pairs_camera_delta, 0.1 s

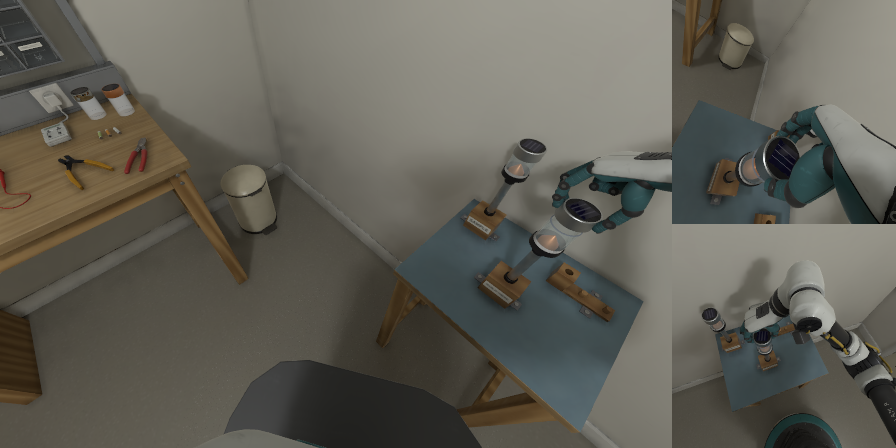R 410 -20 458, 2 62 79, -45 -70 56, 50, tips 15 15 124, 25 79 125, 6 80 125, -10 42 56, -22 42 51. Base. Camera 1411, -2 -61 -79

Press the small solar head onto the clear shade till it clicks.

position x=+0 y=+3 z=+5 rotation rx=+0.0 ry=-0.1 rz=+0.0 grip=-14 thumb thumb_x=+5 thumb_y=+46 thumb_z=-17 index index_x=-3 index_y=-25 index_z=-6 middle middle_x=-1 middle_y=-25 middle_z=-8 ring ring_x=+0 ring_y=+0 ring_z=+1 little little_x=+1 little_y=-1 little_z=+1 | base forward=+0 left=+0 turn_left=+0.0
